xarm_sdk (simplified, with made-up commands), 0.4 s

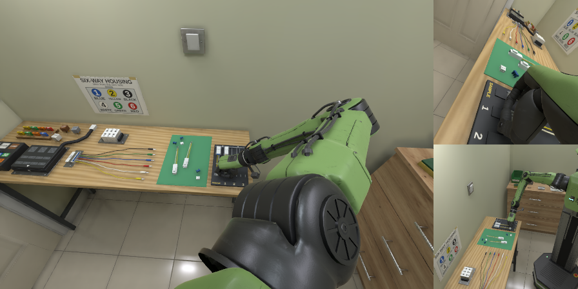R 313 -433 806, 9 7 -99, 93 35 11, 0, tips 19 40 106, 20 50 107, 7 45 63, -10 43 56. Head -55 48. Camera 93 -62 1491, 38 -55 -74, -82 -57 0
arm.set_servo_cartesian([313.3, -432.7, 806.4, 173.6, -1.6, 110.7])
arm.set_gripper_position(0)
arm.move_thumb(18.5, 40.2, 105.9)
arm.move_index(19.6, 49.6, 106.8)
arm.move_middle(6.8, 44.8, 63.0)
arm.move_ring(-10.0, 43.2, 56.1)
head.move(-55.0, 48.1)

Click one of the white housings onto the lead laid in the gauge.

arm.set_servo_cartesian([308.8, -430.4, 808.3, 175.4, -4.1, 111.8])
arm.move_thumb(20.6, 59.8, 92.2)
arm.move_index(23.3, 33.6, 93.6)
arm.move_middle(6.8, 44.0, 63.8)
arm.move_ring(-9.9, 43.3, 56.0)
